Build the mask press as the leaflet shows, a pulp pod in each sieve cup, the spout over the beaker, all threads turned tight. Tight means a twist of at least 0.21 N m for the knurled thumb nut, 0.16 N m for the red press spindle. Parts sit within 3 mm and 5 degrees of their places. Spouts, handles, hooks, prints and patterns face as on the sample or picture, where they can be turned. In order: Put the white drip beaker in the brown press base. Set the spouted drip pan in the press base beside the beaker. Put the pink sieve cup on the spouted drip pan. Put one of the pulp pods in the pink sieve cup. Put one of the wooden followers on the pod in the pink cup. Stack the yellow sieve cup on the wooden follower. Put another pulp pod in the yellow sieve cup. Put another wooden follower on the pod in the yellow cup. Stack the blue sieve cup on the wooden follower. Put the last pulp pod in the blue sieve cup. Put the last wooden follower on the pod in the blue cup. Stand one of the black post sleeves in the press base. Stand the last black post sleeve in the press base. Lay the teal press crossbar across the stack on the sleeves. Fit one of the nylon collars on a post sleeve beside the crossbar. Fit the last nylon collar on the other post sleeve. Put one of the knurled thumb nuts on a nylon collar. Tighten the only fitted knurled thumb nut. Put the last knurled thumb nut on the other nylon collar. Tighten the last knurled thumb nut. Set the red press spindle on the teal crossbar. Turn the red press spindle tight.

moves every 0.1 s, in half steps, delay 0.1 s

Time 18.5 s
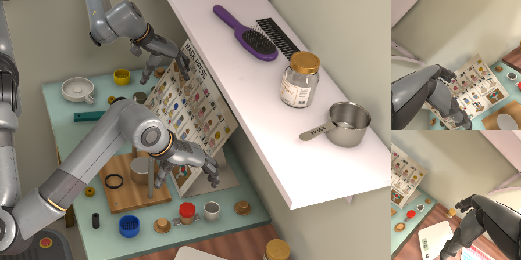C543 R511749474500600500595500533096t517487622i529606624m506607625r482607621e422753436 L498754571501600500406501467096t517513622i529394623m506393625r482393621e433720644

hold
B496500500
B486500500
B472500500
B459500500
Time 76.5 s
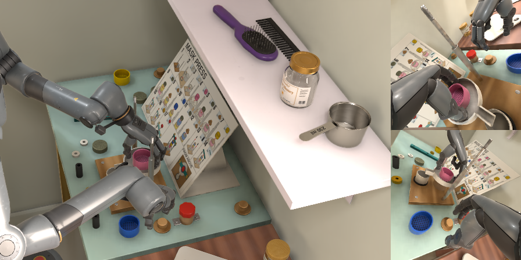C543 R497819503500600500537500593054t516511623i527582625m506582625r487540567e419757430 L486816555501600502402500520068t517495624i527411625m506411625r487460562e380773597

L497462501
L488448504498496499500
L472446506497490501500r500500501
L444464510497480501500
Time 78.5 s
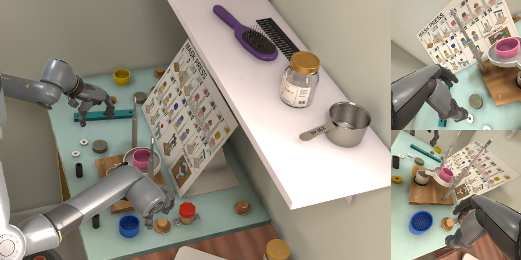C543 R497819503500600500537500593054t516511623i527582625m506582625r487540567e419757430 L448810587500600500417500445069t517496624i527411625m506411625r487460567e341770593

L557494589500484500500
L557492589501484498500
L557492589501484498500e564504530
L557494589503484499500e565500532
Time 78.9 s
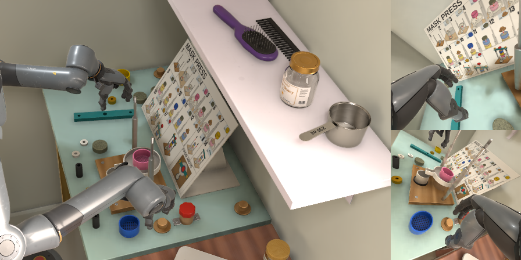C543 R497819503500600500537500593054t516511623i527582625m506582625r487540567e419757430 L462809609500600500425500434069t517496624i527411625m506411625r487460567e354773597

L556494591502484501500e567498531
L556494591500484500500e568494529
L557494589501484498500e568490529
L557494589503484499500
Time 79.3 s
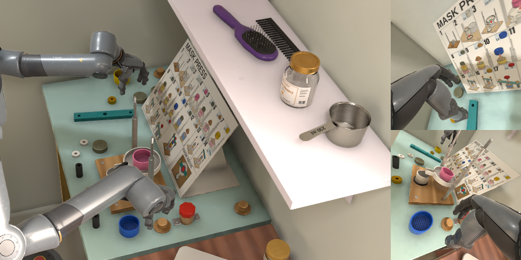C543 R497819503500600500537500593054t516511623i527582625m506582625r487540567e419757430 L475807629500600500433500426069t517496624i527411625m506411625r487460567e368772604

L555496589503484499500
L550506580501486498500
L544520569501488498500
L534538555502490501500
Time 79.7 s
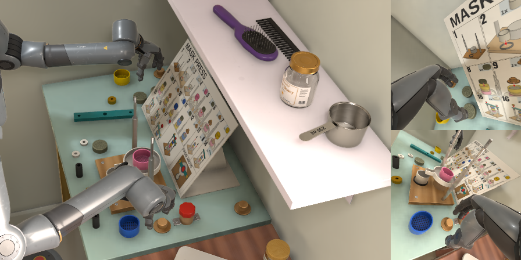C543 R497819503500600500537500593054t516511623i527582625m506582625r487540567e419757430 L485807646500600500441500419069t517496624i527411625m506411625r487460567e383769610

L527554541502492501500
L516570524
L508578512501498498500
L500570504
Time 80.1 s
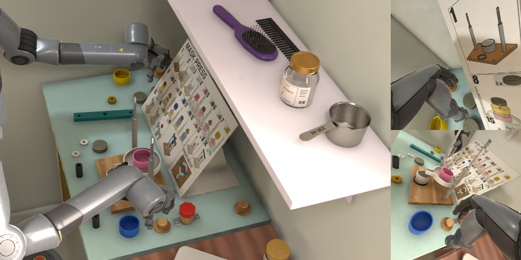C543 R497819503500600500537500593054t516511623i527582625m506582625r487540567e419757430 L493815657500600500447500415069t517496624i527411625m506411625r487460567e392766611

L498552499
L499528497
hold
hold
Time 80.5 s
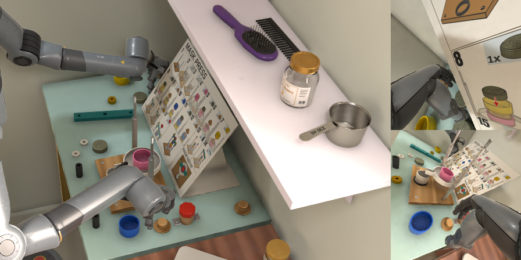C543 R497819503500600500537500593054t516511623i527582625m506582625r487540567e419757430 L493829658500600500448500415069t517496624i527411625m506411625r487460567e394765610

hold
hold
L500512500t500496500i500504500m500505500
L500526500
L500532500t500496500i500504500m500505500
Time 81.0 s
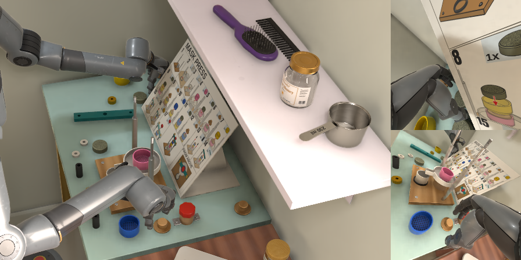C543 R497819503500600500537500593054t516511623i527582625m506582625r487540567e419757430 L493830658501600500447500415068t517495624i527411625m506412625r487460567e394765609

L500530500t501500500i500499500m500501500
L500518500503500499500t500496500i500502500m500502499r500500499
L500506500t500499500r500499500
L500500500500500500500t500498500i500501500r500500499
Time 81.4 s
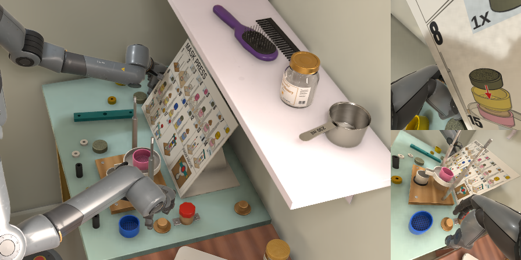C543 R497819503500600500537500593054t516511623i527582625m506582625r487540567e419757430 L493836658501600501447501415061t517492624i527414625m506416625r487460567e396765609

Lt500493500i500503500m500504500r500500499
L500500500t500498500i500501500m500501500r500501500
Li500502500m500501501r500500501
Lt500496500i500505500m500504501
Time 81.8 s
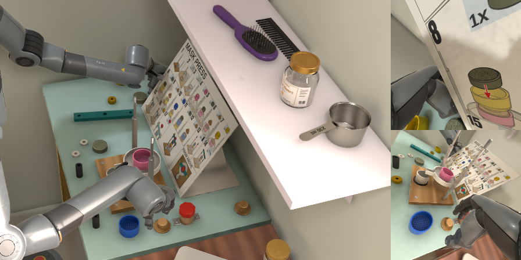C543 R497819503500600500537500593054t516511623i527582625m506582625r487540567e419757430 L493836658501600501447501415053t517487624i527417625m506419624r487460566e396765609

Lt500496500m500505500
Li500505500m500505500
Lt500496500i500505500m500506500
Lt500496500i499505500
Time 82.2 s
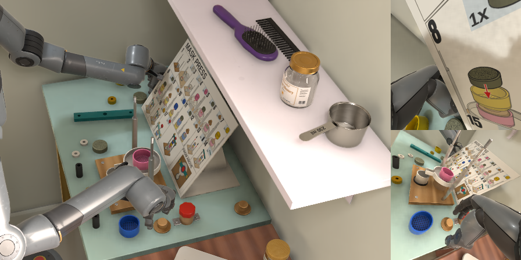C543 R497819503500600500537500593054t516511623i527582625m506582625r487540567e419757430 L493836658501600501447501415045t517484624i526422625m506424625r487460567e396765609

Lt500501500i499506500m500500499
Li499506500
Lt500497499i500501499m500503499
Lt500492499i500501499m500505499r500500498
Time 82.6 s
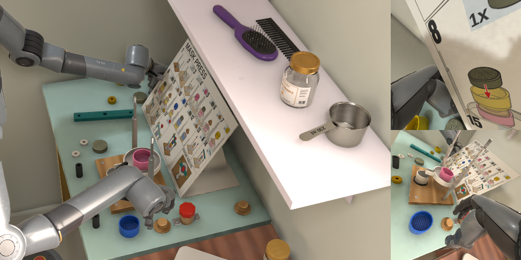C543 R497819503500600500537500593054t516511623i527582625m506582625r487540567e419757430 L493836658501600501447501415043t517486624i526428625m506425624r487460567e396765609

Lm500505500r500500497
Li500502500m500503500
Lr500500497
Lm500504499r500500497
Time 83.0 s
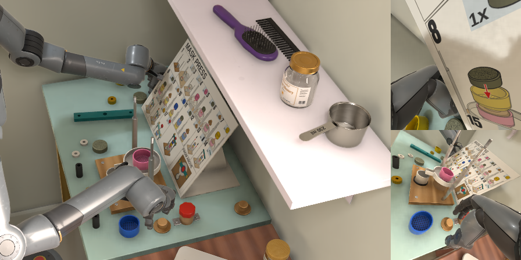C543 R497819503500600500537500593054t516511623i527582625m506582625r487540567e419757430 L493836658501600501447501415041t517484624i526426624m506426625r487460564e396765609

hold
Lr500499497
L500496500
L500480500
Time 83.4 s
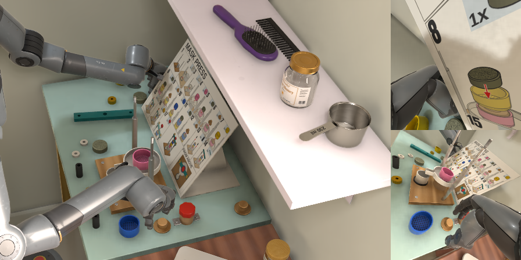C543 R497819503500600500537500593054t516511623i527582625m506582625r487540567e419757430 L493836658501600501447501415041t517484624i526426625m506426625r487459561e396765609

L500458500
L500430500e479502515
L499406502
L497396497
